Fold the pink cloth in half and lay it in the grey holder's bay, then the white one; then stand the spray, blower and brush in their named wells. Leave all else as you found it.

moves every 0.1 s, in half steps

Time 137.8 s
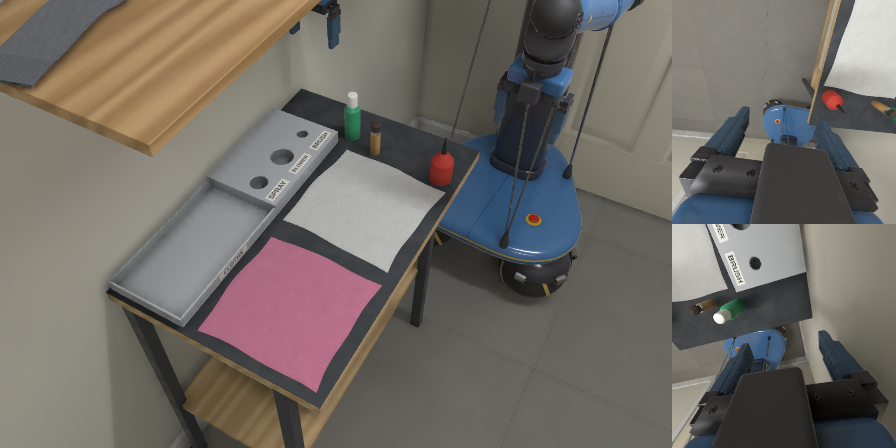C550 R480704558500600500418500557094e541667605 L577696470500600500418500557094e626660529

hold
R508498496498504499500 L503498502500504500500
R523496489497512500492 L506498505497512500492
R545492476496526499500 L512496511494526498500
R567486463491538498494 L518494516491538498494
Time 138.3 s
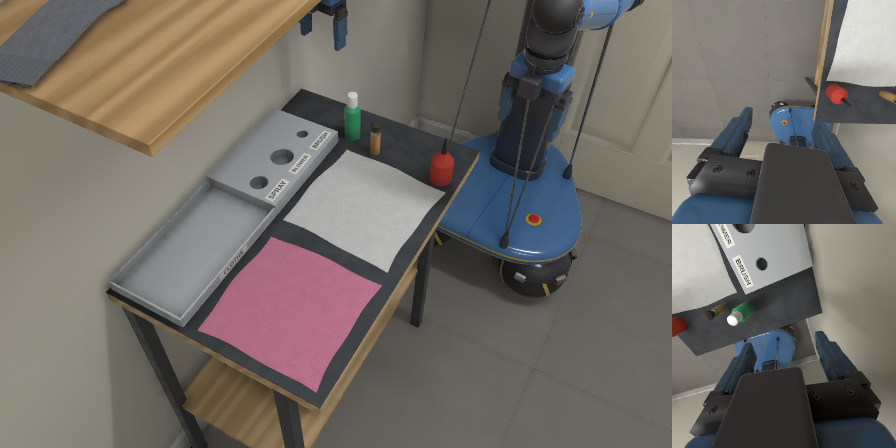C550 R487703554500600497427502568080e543668606 L579695472500600497426503568081e627662531

R582484456490548497500 L523494519491548498500
R590484452490552497493 L525494521490552497493
R592484449490554497500 L525492521488554499500
R591482448487554498494 L523492522488554499494
R591482448487554498500 L523494522490554497500
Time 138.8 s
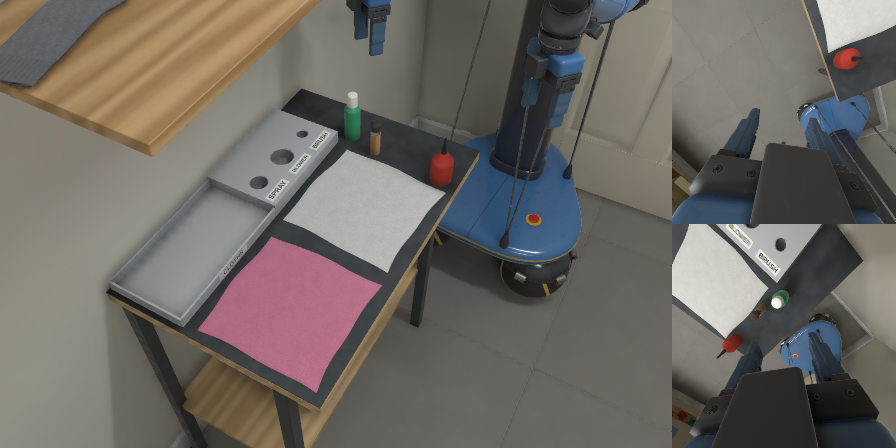C550 R512698540498599487468512594067e554671608 L586693478498599487468512594067e634667540

R591484448488554496493 L523494522488554496493
R591484448488554496500 L522492521488554496500
R590482449487554498494 L521492523490554497494
R590482449487554498500 L522494524490554497500
R590482449488554496493 L523494522490552497493
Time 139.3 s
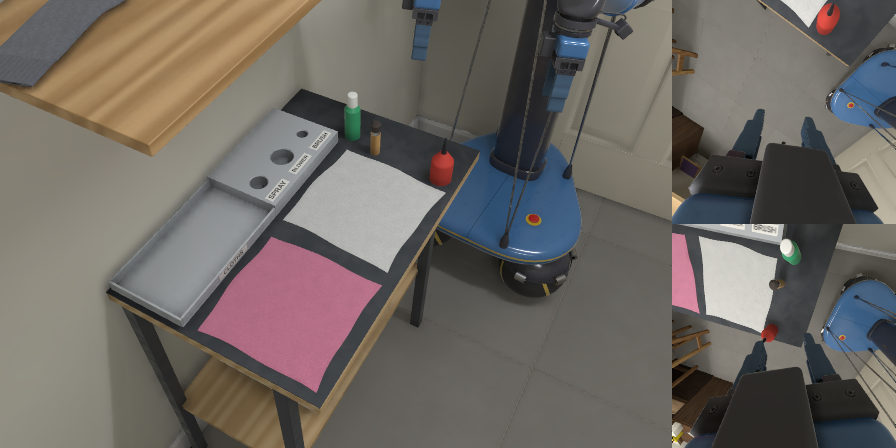C550 R537694526490597479519523596048e562671608 L592692484491597479519523595048e643671549

R587482450488552496500 L522492521490552497500
R582484453490550497500 L520492520491550498500
R566488464491540498500 L515494516493540500500
R545492476494528498500 L509498512493526500500
R525496486497516498500 L504498508496514499500
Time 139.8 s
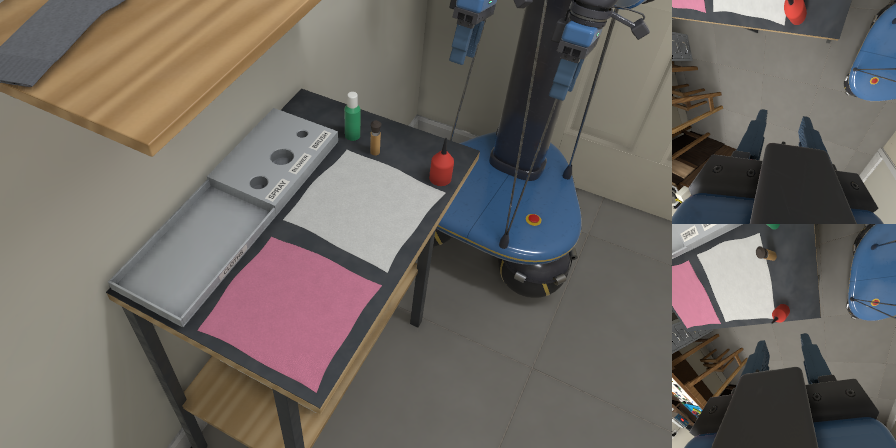C550 R555690516483596476552529580047e566670602 L596690488484596476552529580047e649673557

L502498504498506499500
hold
hold
hold
L500500500 B500501499
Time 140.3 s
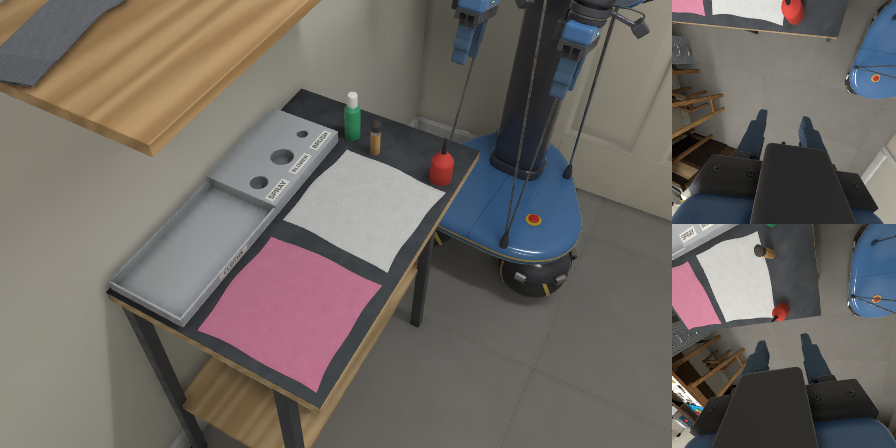C550 R555690516484596476553529580047e567670601 L596690489484596475553529579047e650673557

B502504496
B504509493
B506513489
B507517485
B509521482
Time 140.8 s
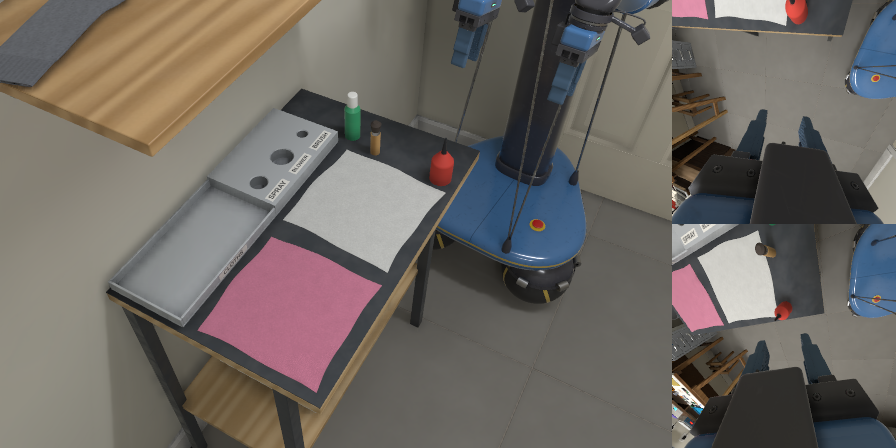C550 R555690513483596477556529577047e569670598 L595690484483596476557529577047e651673551

B511525479
B513529475
B515532471
B516536468
B518539465
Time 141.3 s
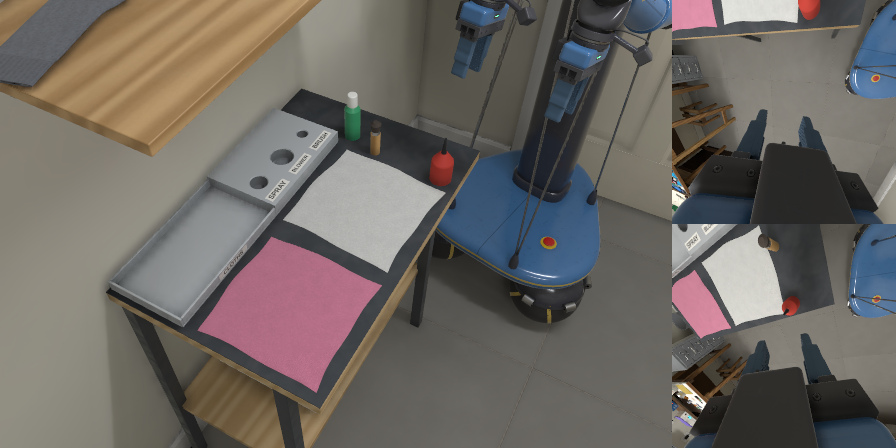C550 R554690504480596479564529571047e577670588 L591690471480596478564529571047e654673533

B520543462
B521546460
B522549457
B524551454
B526554452
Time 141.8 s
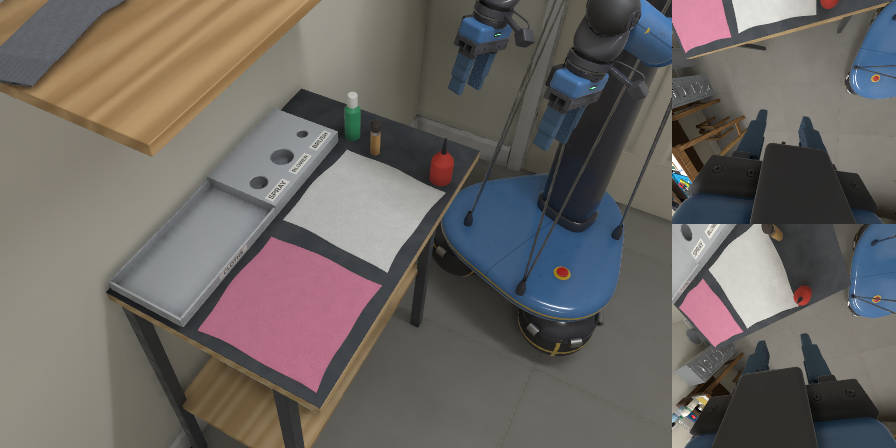C550 R552690491477596482575529559047e588670571 L582690452477596482575530559047e654673504

B527556450
R499500497 B528559448
B529560446
B530562445
B531564444
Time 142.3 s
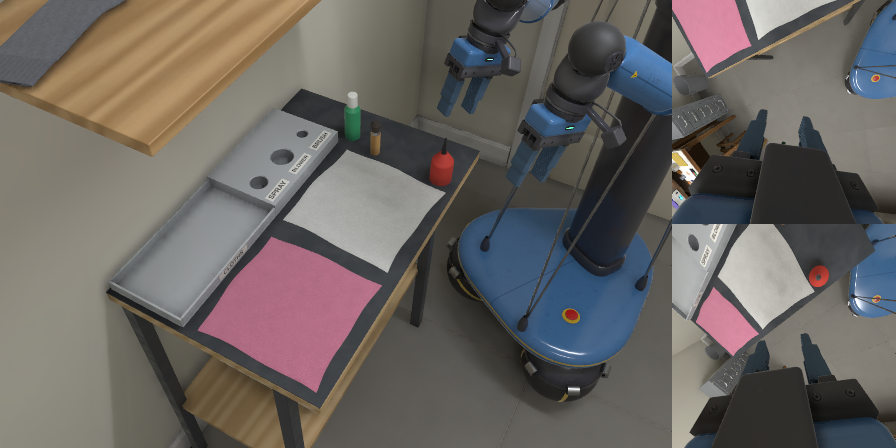C550 R545690475474596487586529543047e596670546 L567690431474596487586530542047e648673468

B531565442
B531565441
B532566441
B532566441
B532567441
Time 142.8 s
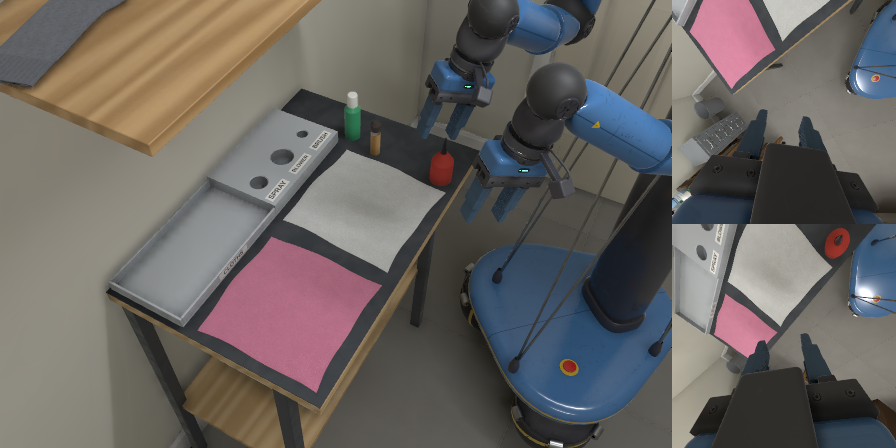C550 R534690460472596494593529522047e600670518 L545690412471596493593529522047e633673430

B532567441
B533566441
B532565441
B531565442
B531564443
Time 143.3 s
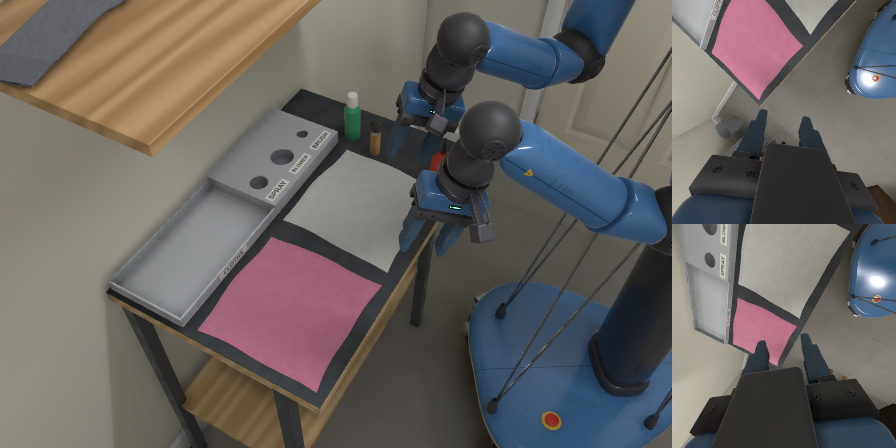C550 R520690448471596500596529501047e598670489 L520690398471596500596529501047e610673396

B530562444
B529561445
B528560447
B527557450
B526554452
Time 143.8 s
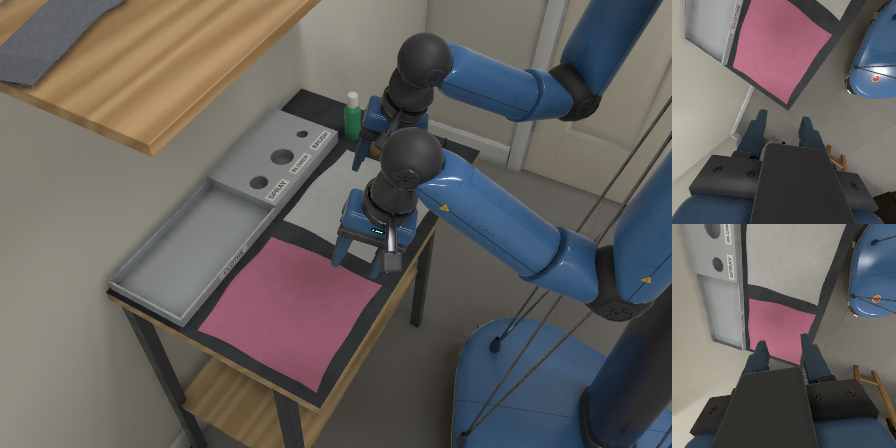C550 R505690439472596506594529482047e589670464 L496690391471596506594529481047e582673370

B525552453
B523550456
B522547459
B520544461
B518541464
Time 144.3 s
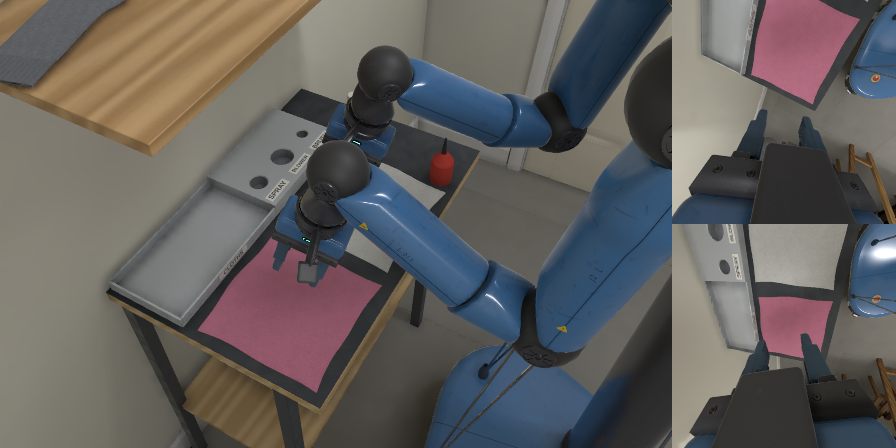C550 R492690435473596510590529467047e579670445 L475690389473596510589529466047e556673354

B517537467
B516534470
B513530474
B511526477
B510522480
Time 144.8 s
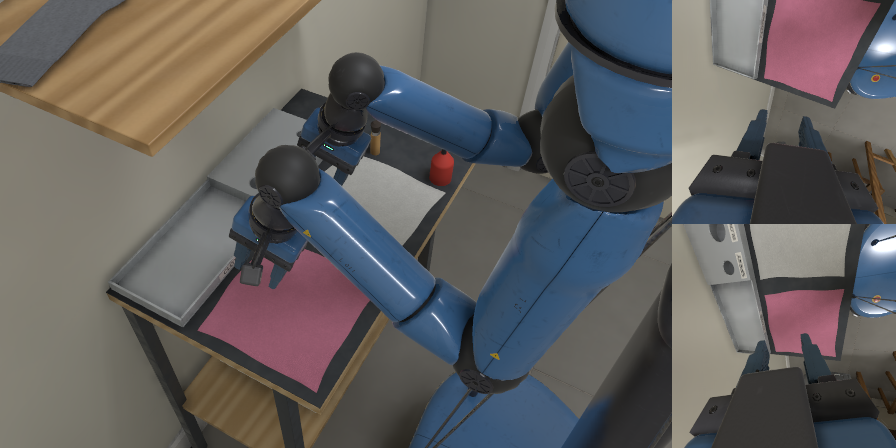C550 R484690434474596513586529457047e571670434 L462690390474596513585529457047e538673346

B508518484
B506514488
B504510491
B503506495
hold
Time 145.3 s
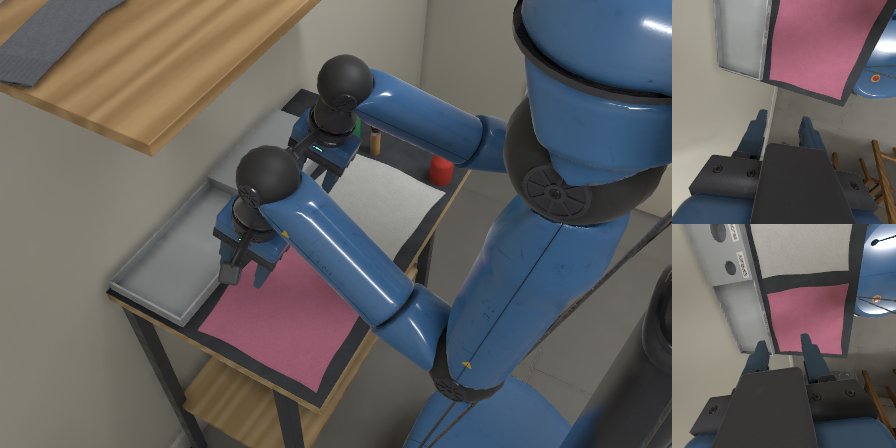C550 R481690434475596514584529454047e567670430 L457690390474596514584529454047e531673343

hold
hold
hold
hold
hold
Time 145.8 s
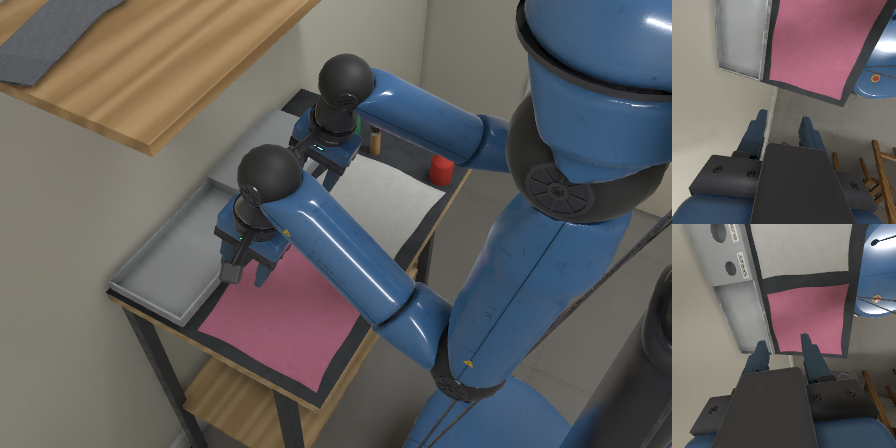C550 R481690434475596514584529454047e567670430 L458690391474596514584529454047e531673343

R500502500 L500502500
R500510500e500510500 L500510500e500510500
R500524500e500526500 L500524500e500526500
R500540500e500538500 L500540500e501538499
R500550500e504542501 L500550500e504542498
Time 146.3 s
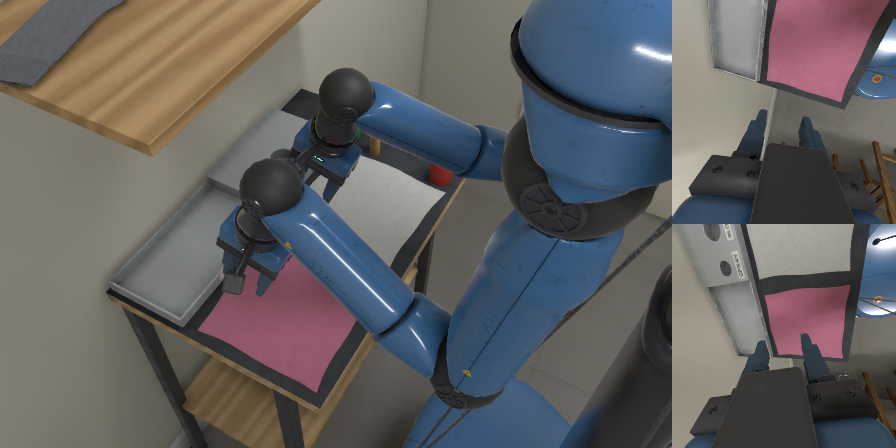C550 R481697434475596514584529454047e567675430 L458697391474596514584529454047e531678343

R500548500e504542501 L500548500e504542498
R500540500e500540500 L500540500e500540500
R500540500e500540500 L500538500e500540500
R500540500e500540500 L500540500e500540500
R503538500e500540500 L503538500e500540500
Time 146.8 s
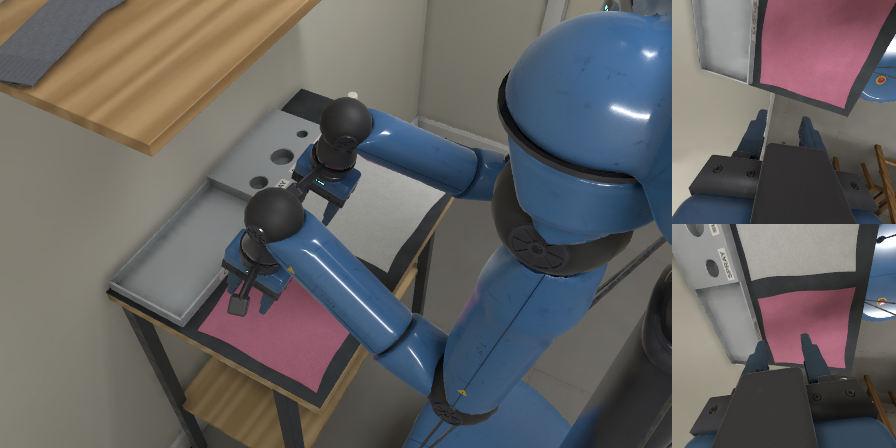C550 R481709434475596514584529454047e568686430 L457709391474596514584529454047e531689343

R501538499e500540500 L501538499e500540500
R500534500e497540500 L500534500e499540501
R500522500e494534500 L500522500e493536505
hold
hold
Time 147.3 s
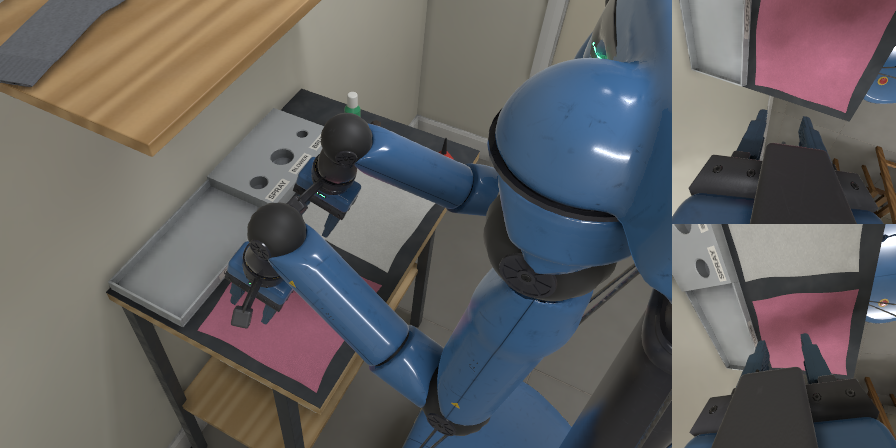C550 R481715434475596514584529454047e567695430 L457715391474596514584529454047e531698343

hold
hold
hold
R500518503498500496500 L500520503498500496500
R502540507495500490500 L500542506495502490500
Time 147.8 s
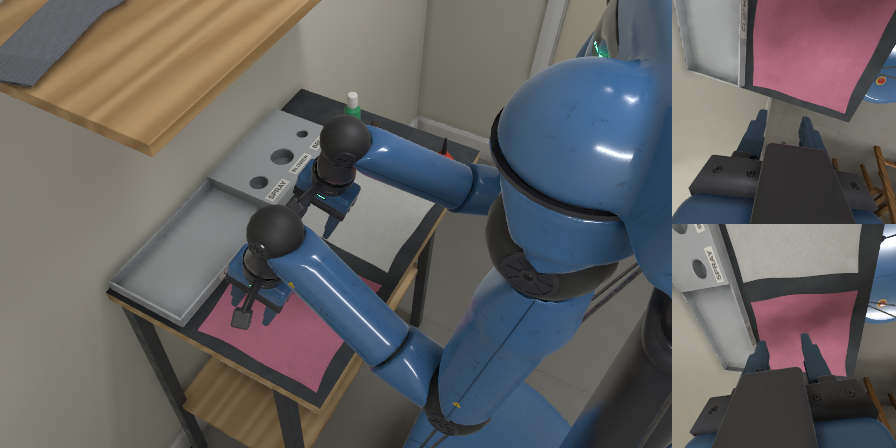C550 R481718434477596513585526454047e567695430 L458718391476596513584527454047e531698343

R502570510491498484500 L499568510491504484500
R502594513487498478500 L499592513487504478500
R502604515486500477500 L501604511487504475500
R504602514486500477500 L501604511486504477500
R505590510491498484500 L500590508491502484500
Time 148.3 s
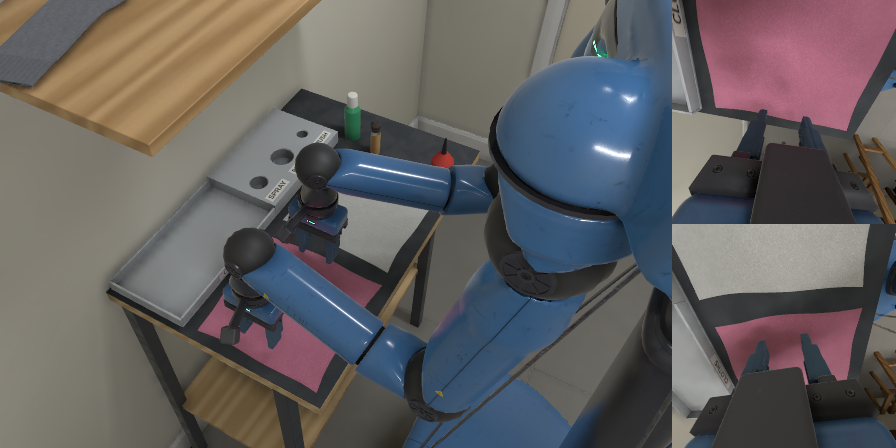C550 R482744438497600501588503453047e564694433 L458744394497600502586503449047e525697347

R502572507495498490500 L502572504495502490500
R503548503 L503548500
R503526500 L500526500500500500500
R501512499 L500510500
hold
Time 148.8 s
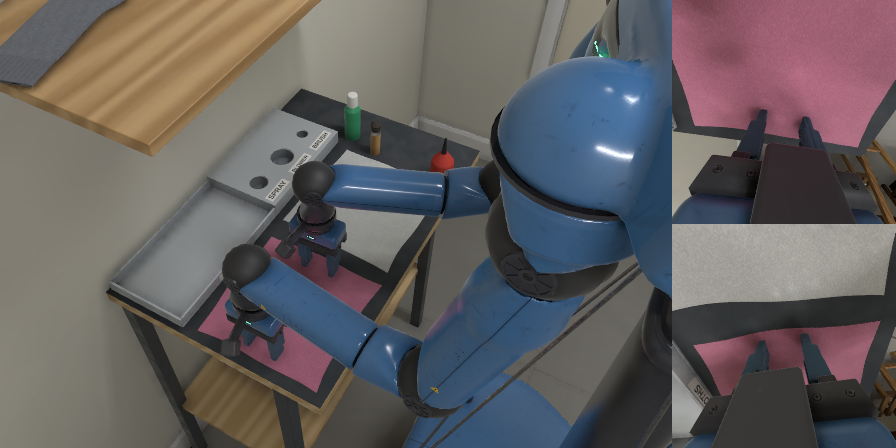C550 R483753438500600500589500454047e562693433 L458753394500600500586500448047e523696349

R500500500500500500497 L500502500500500500497
R500500500
hold
L500502500500500500496
L500502500500500500508
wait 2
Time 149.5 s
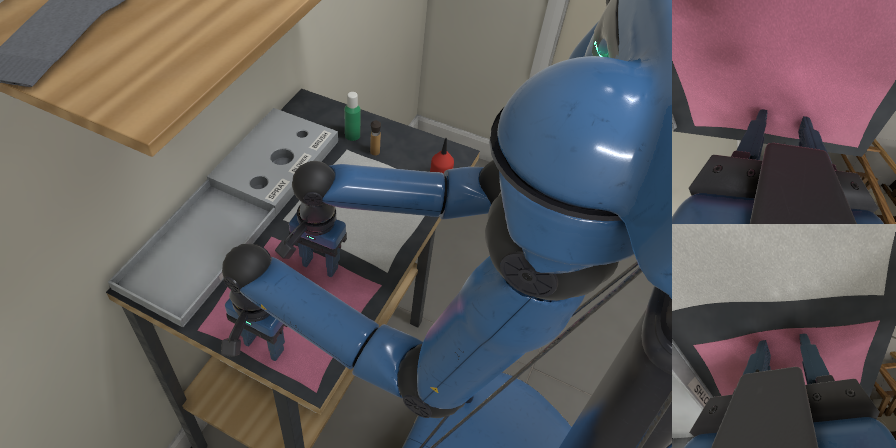C550 R483753438500600500589500454044e562693433 L458753394500600500586500448047e523696349

R499500501500500500503
hold
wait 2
R500500500500500500503
R500500500500500500503
R500500500500500500503
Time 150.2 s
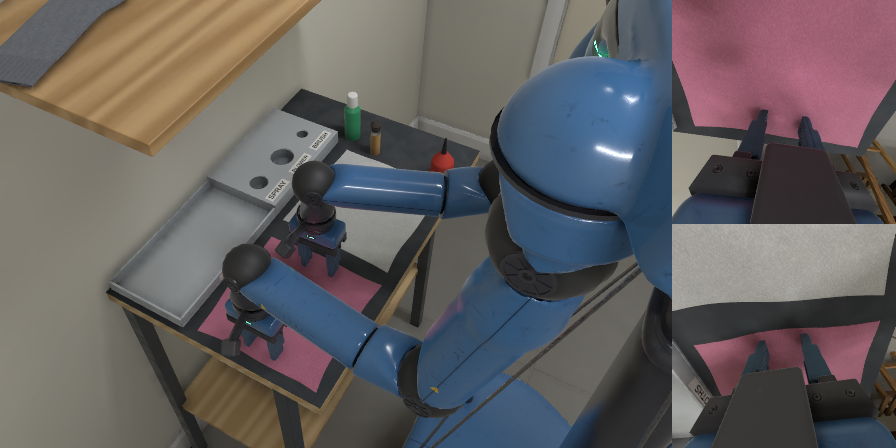C550 R482753438500600500589500454047e562693433 L458753394500600500586500448046e523696349

R499500499500500500497
hold
R500500500
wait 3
R500502500500500500503
R500504500
R500506500 L500504500
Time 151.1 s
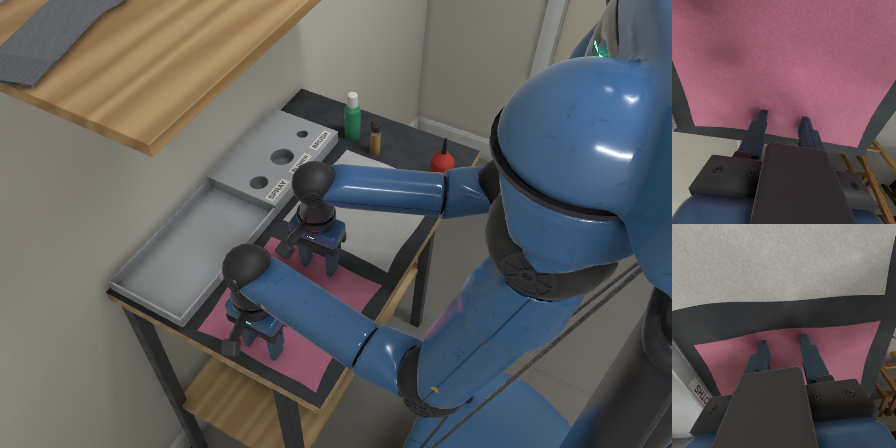C550 R482753438500600500589500454047e562693433 L458753394500600500586500448046e523696349

R500508500500500500490 L500504500500500500490
R500506500500502500500 L500504500500498500500
R500506500500504500490 L500504500500496500490
hold
R500506500499502501490 L500504500501498499500
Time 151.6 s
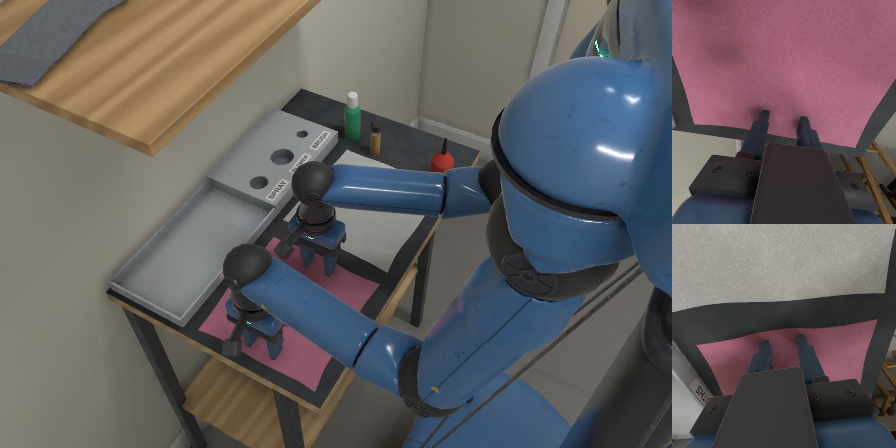C550 R482753438500600501588500452037e562693433 L458753394500600500586500450036e523696349

R500506500499504501490 L500504500501496499490
R500506500500504500490 L500504500500496500490
R500506500500504500490 L500504500500496500490
R500506500500504500490 L500504500500496500490
R500504500500504500490 L500506500500498500492
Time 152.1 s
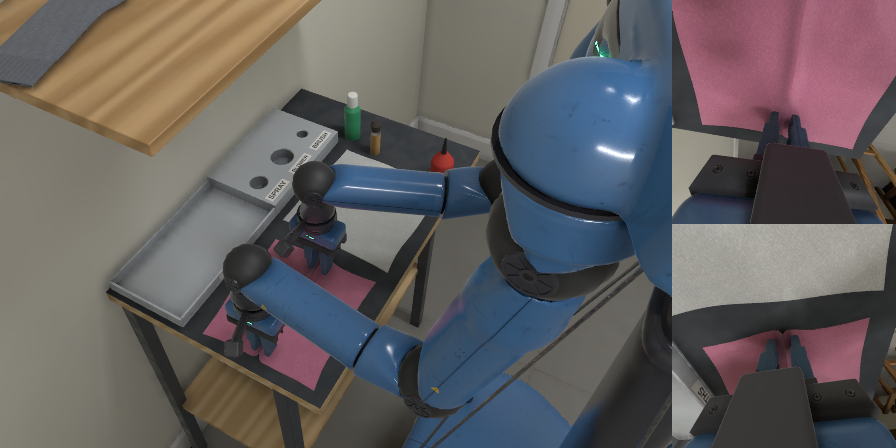C550 R482753438500600500586500449018e562693433 L458753394500600500588500452017e523696349

R499504501500502500491 L500506500500498500492
R499506501500502500491
R500506500500500500495 L499504499501498499495
R500506500
L499504499500500500500
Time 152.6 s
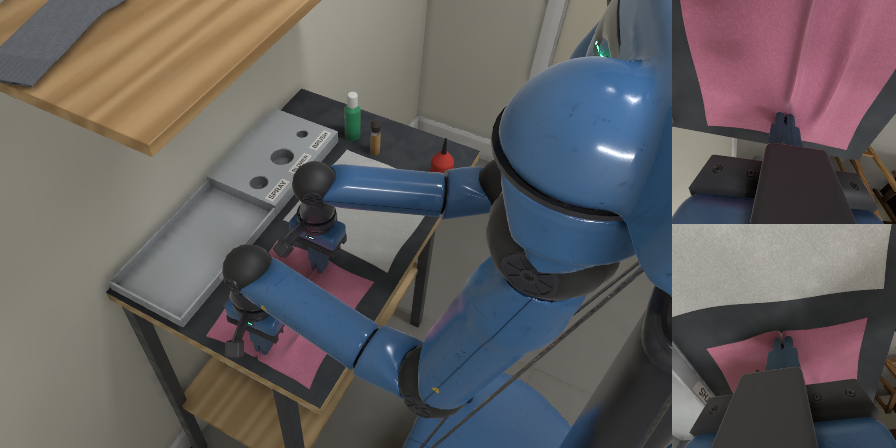C550 R482753438500600500586500449003e562693433 L458753394500600501589500454003e523696348

hold
hold
R500490500501500501497 L499488499499500501505
R499472501502500504500 L499470499502502504500
R497442503503498508500 L497442500505502507500
R497418503505496510505 L496418502505502510500
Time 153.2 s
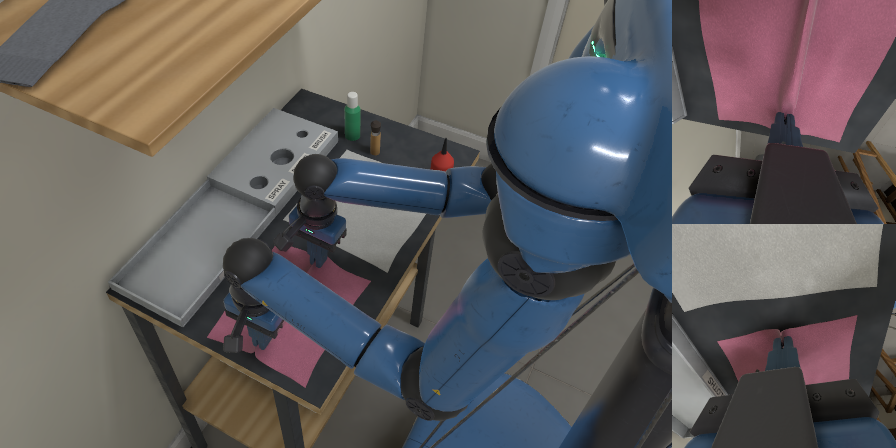C550 R482747438496600501586504449002e564694433 L457747395497600502588504453003e525697348

R493406507508498512500 L492406506505504512500
R483404517511498515500 L482406514507504517500
R465410528511500518500 L463410526510502519500
R448418540512502519500 L446418540511502521500
R436430550512502519500 L435430549511502521500
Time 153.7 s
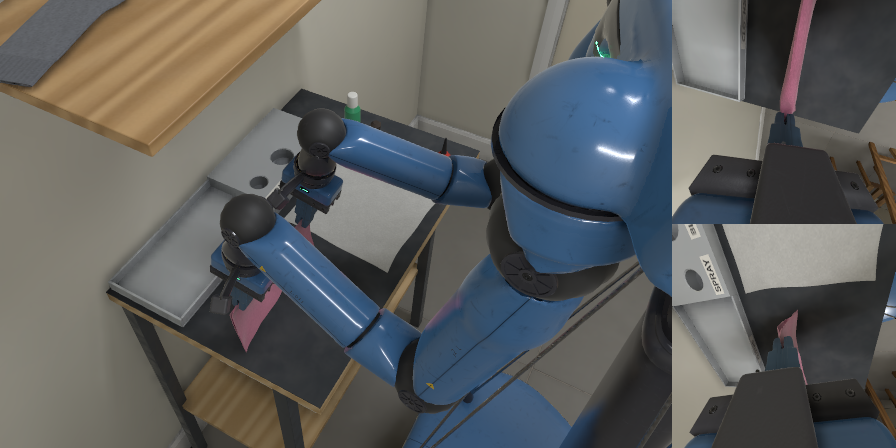C550 R475722444481598510584522451003e560693433 L450722400481598511585522451003e521695351

R428442557512502519500 L427442555511502521500
R423464560511502518500 L418464559511502518500
R416482561509502516500 L413482559509502516500
R413494562509500514500 L409494560508500515500
R412500563508500512500 L406500561508500512500
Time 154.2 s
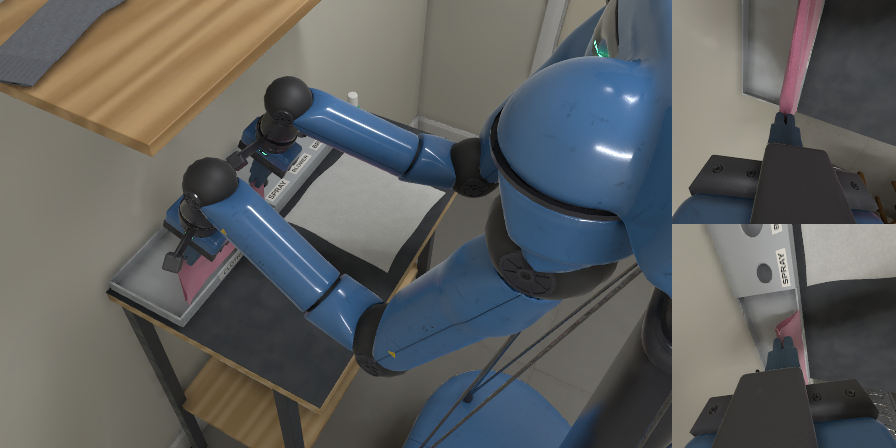C550 R453713460467592519579538453003e546686438 L427713416467592520579539453003e507689361

R410504562508500512500 L406506561506500511500
R411508560506500511500 L408508558506500511500
R417514554506500508500 L414514555505498510500
R422520551505500507500 L419520549503498508500
R433528542505500507500 L430526539503500508500
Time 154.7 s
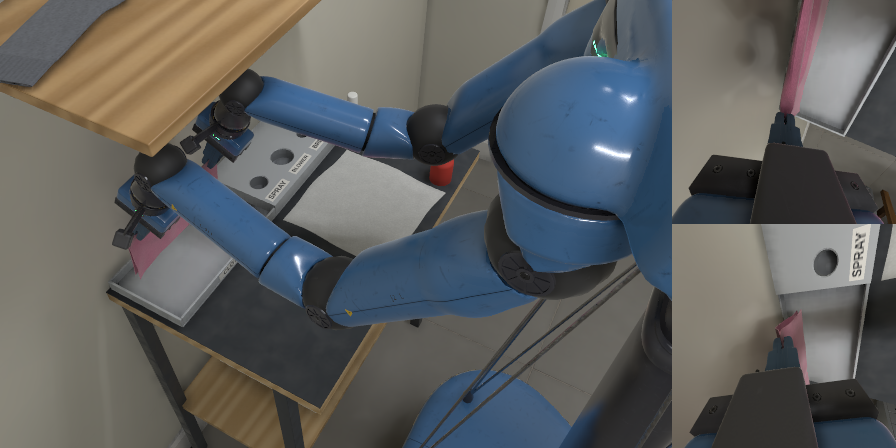C550 R429716476460588524576547455003e530673445 L403716432460588524576547455003e491676372

R447534533503500505500 L446534530
R474542517 L472544513
R503548500 L500548497
R526552486 L524552482
R541550475 L540552474
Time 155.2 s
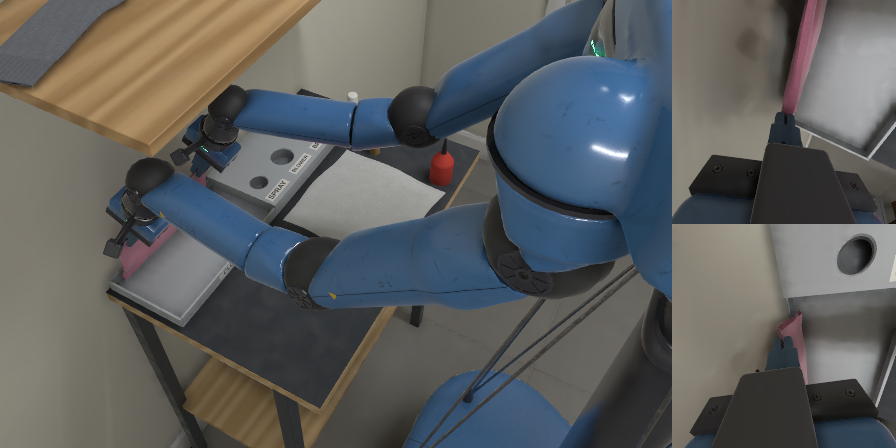C550 R423728479458587525575549456003e526669446 L398727435458587525575549455003e488673374

R548550470 L546550469
R551552470 L549552469
R551552473 L549552469
R549552472 L548550470
R549550472 L548550470
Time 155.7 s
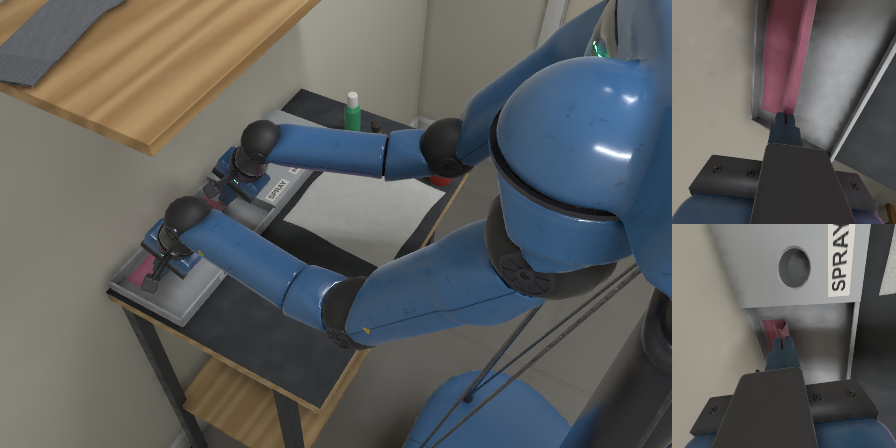C550 R436741471457587525575549456003e539681442 L411741428458587525575549456003e500684366

R545546473 L544546472
R534534480 L533534478501500501500
R525522487 L522522485
R512512495 L511514491
R504508498500500500500
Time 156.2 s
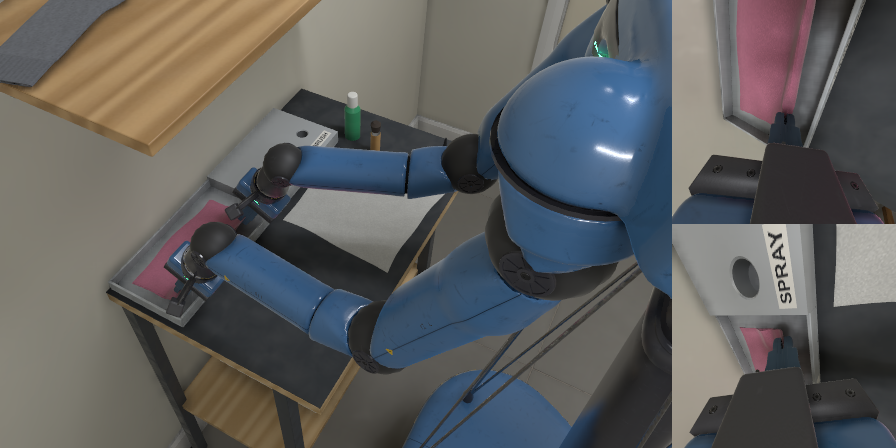C550 R444748467457587525575550456003e547686439 L418748423457587526574550456003e507689361

hold
hold
R504500498
R504500498500500500515 L503500497499500499516
hold
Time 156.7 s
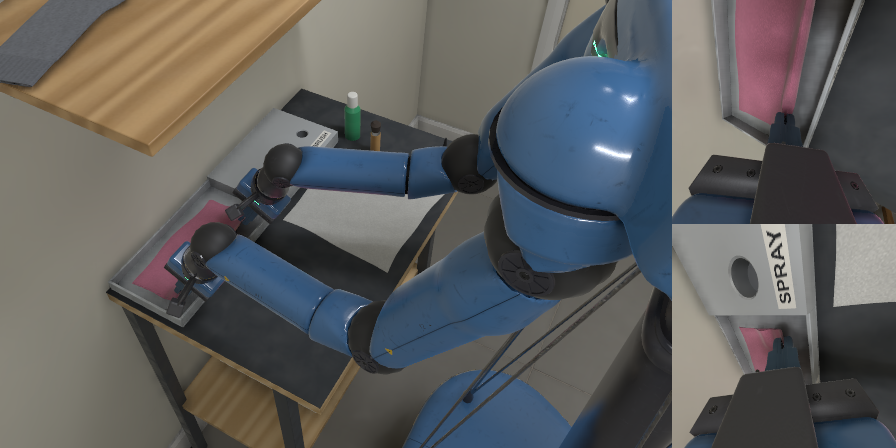C550 R444749467457587525575550456003e547686439 L418749423458587525575549456003e507689361

hold
hold
hold
L500500500
hold
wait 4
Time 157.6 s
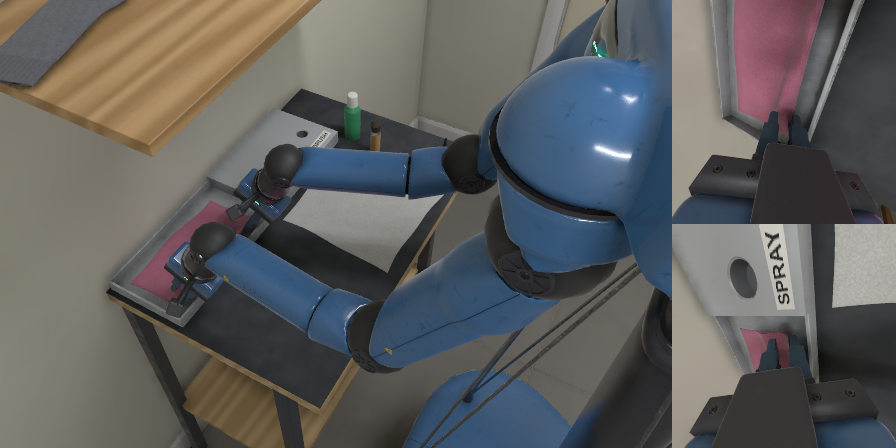C550 R444749467457587525575550456018e547686439 L418749423458587525575549455019e507689361

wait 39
R500496500 L501496499
R504488498 L505488497
R511474497 L511476497
R521458495 L521458497
R533446500500500500512 L533444502501500501511
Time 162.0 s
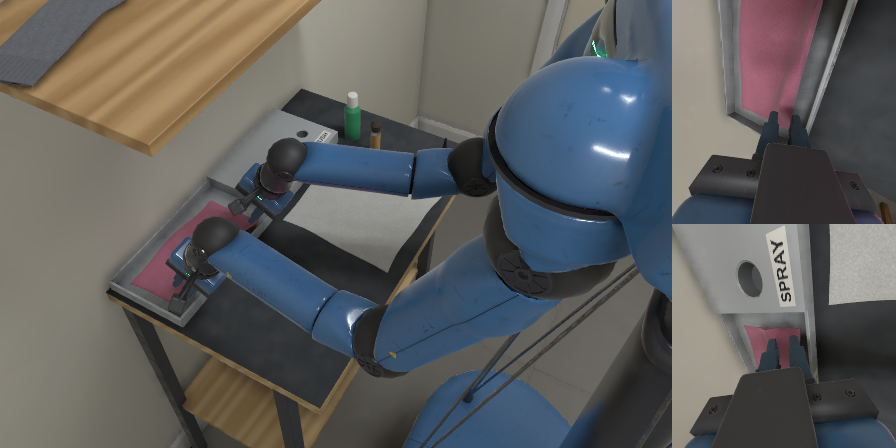C550 R446743466457587525575550456018e551688438 L421743422458587525575549455019e510690360

R549440511 L547440513
R564438525500500500523 L561438525500500500522
R574440534 L571438534
R579444538500502497511 L578444542499500499523
R583452542498502496500 L583454545497500497500
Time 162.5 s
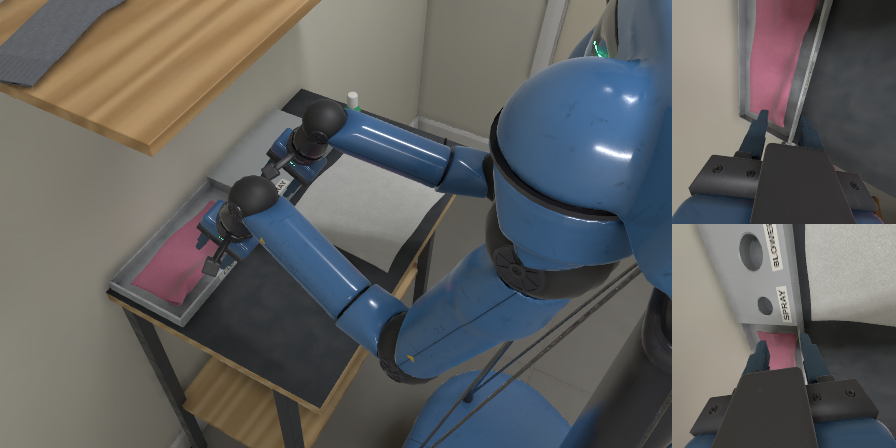C550 R464727472457587525575549456046e564694439 L438727429457587525575550456046e518693359

R589464544497502495500 L586462545495500493500
R593476546495502490500 L590474546494502492500
R596482545494502489500 L593482548494504489500
R598486547494504489500 L596486551494504489500
R599488545494504489500 L595486550494502489500
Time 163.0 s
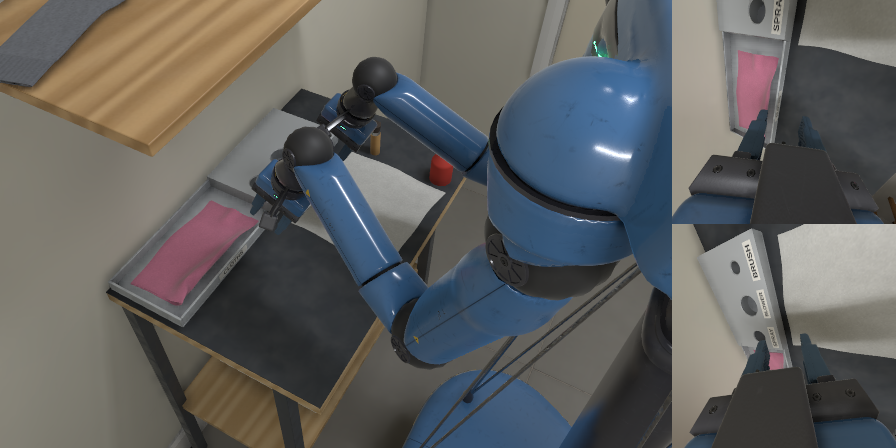C550 R489720485464591521577542452046e577697439 L463720442464591522577542452046e523692365

R599488545494504489500 L595486547494502489500
R596486545495504488500 L595486547494504489500
R593488543495502488500 L590486546494504489500
R581490538494502489500 L580488539494502489500
R560492529494502492500 L558492528
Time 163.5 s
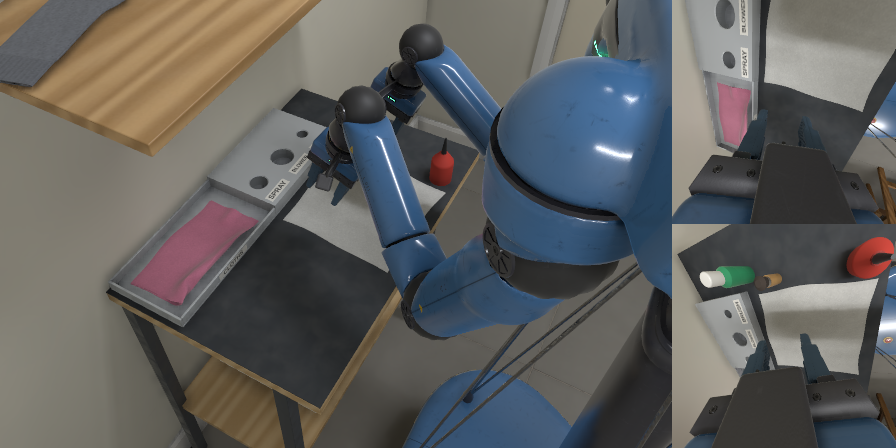C550 R515716496473595517580531448046e583698439 L488716455474595517579531448046e527689374

R537494519497502495500 L535494518497500495500
R517498508 L515498508
hold
hold
hold
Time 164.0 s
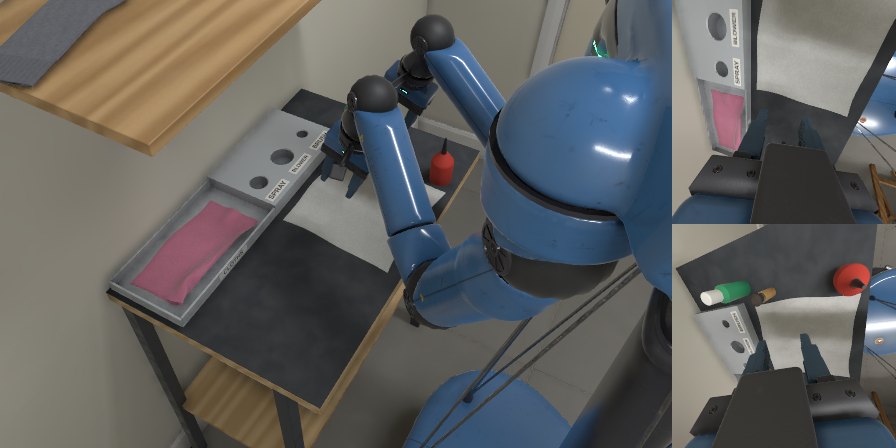C550 R519716498476596515580529447046e584698440 L492715457476596515580529447046e528688377

R501518501498500496500 L500516500498502496500
R501540501495500490500 L500540500495502490500
R500568503491498484500 L501570501489502485500
R500592506485498478500 L500592503485502478500
R503604505483498477500 L500602503484502475500
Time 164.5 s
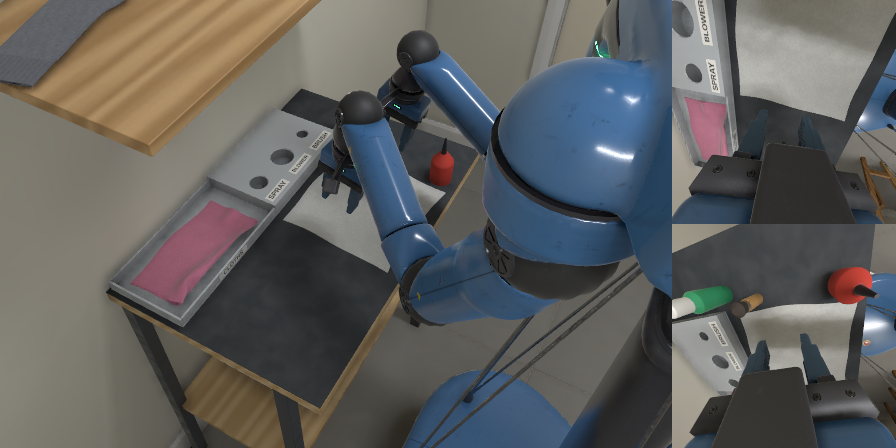C550 R520730499487599508583515446046e582697441 L493730457487599508582515444046e525687379

R502602504487496478500 L500602500485502478500
R501588501491498484500 L501588499489502485500
R503570500494500492500 L503570500495502490500
R503546500497500497500 L501546499
R501526499 L501526499
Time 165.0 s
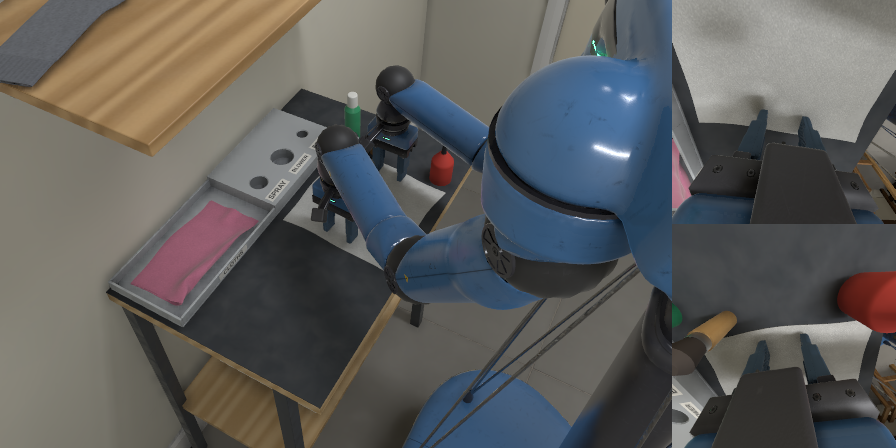C550 R520752500500600499585499447046e578696445 L493752458500600499582499442046e521683384

R500510500 L500512500
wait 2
R500502500
L500502500
R500504500 L500504500
L500506500
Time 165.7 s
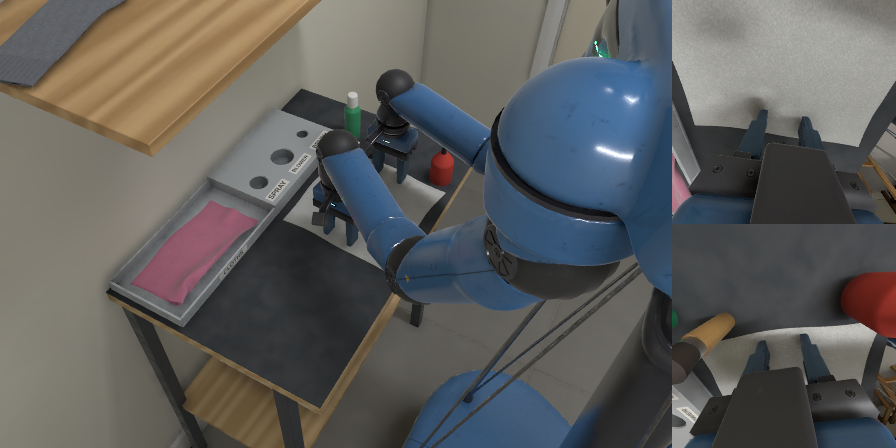C550 R520753500500600500585500447046e578696445 L493753458500600500582500443046e521683384

R500506500500500500490 L500506500500500500490
hold
R500506500499502499490 L500506500499498499490
L500506500499496499490
R500506500500504500500 L500506500500496500490
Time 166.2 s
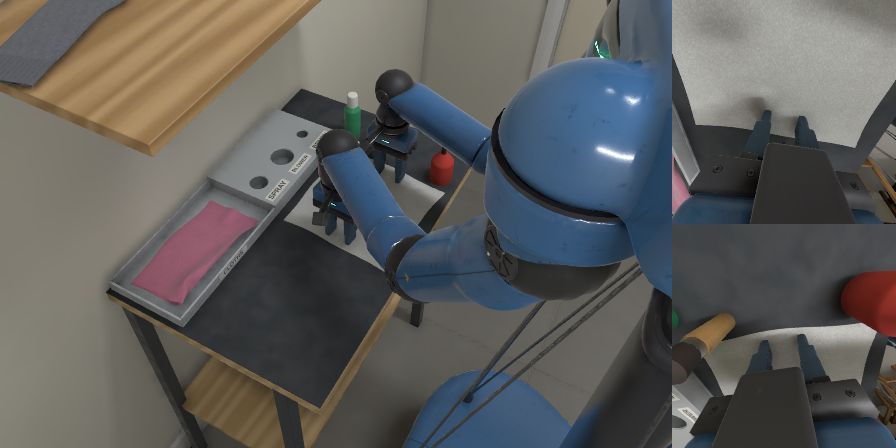C550 R520753500500600500584500446036e578696445 L493753458500600499583500444036e521683384

R501506499500504500490 L501506499500498500490
R501504499499504499490 L501506499500498500490
R501506499499504499490 L500506500499496499500
R501506499500502500490
R501504499500502500490 L501506499501496499500
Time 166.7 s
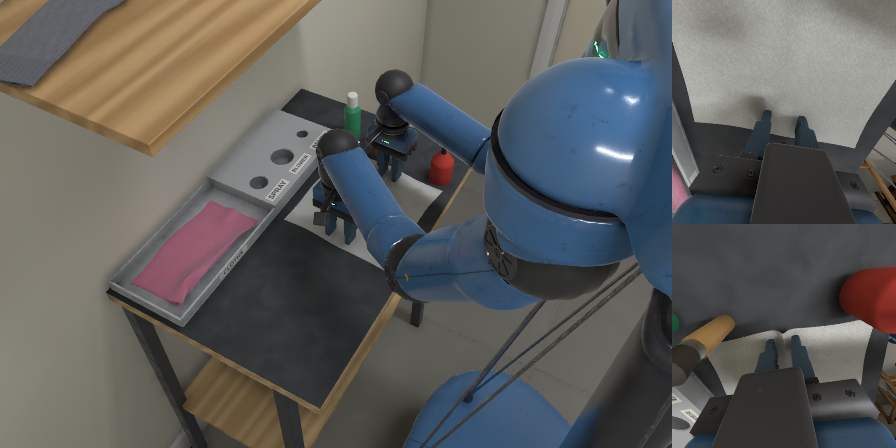C550 R520753500500600500583500444022e578696445 L493753458500600499584500446033e521683385

R500506500499504499490 L501506499501496499490
R500506500497502500492 L501506499499498499490
R500506500499500501494 L500506497499500499490
L500506497499500499492
L503506497499500499493
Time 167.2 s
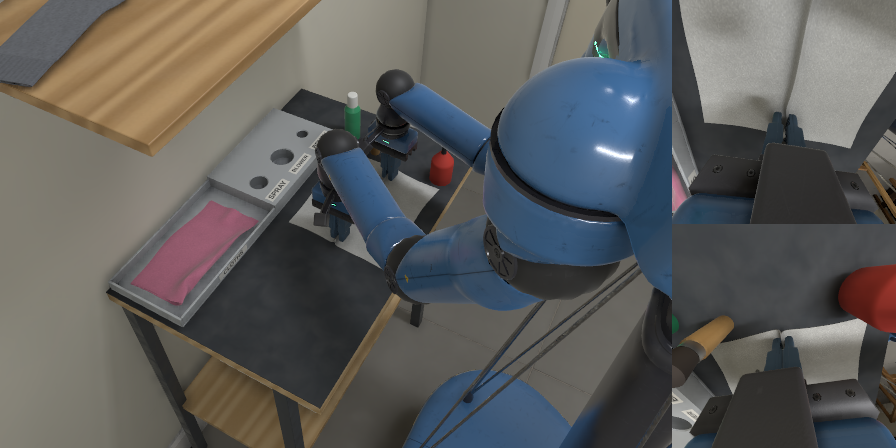C550 R520753500500600500582500443004e578696445 L492753458500600500585500447008e521683384

R500506500499500499495 L503506497
L501506499499500501495
R500506500500500500500
L501506499499500499500
hold
